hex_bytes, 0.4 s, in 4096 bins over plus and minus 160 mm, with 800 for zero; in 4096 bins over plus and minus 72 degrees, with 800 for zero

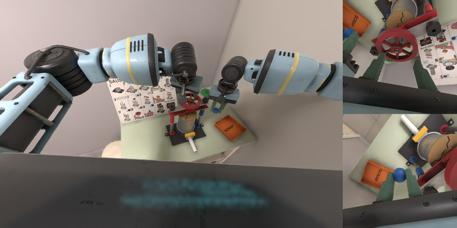R 220 415 372, 0 100 0, -95 0 30, 24. L 75 339 401, 20 90 40, -90 1 43, 58. Base. Camera 689, 0 77 64, 100 0 0

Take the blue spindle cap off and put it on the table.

8205C0C0E7FF8099E7FFF72C7A48AB7C69EE729789800800800
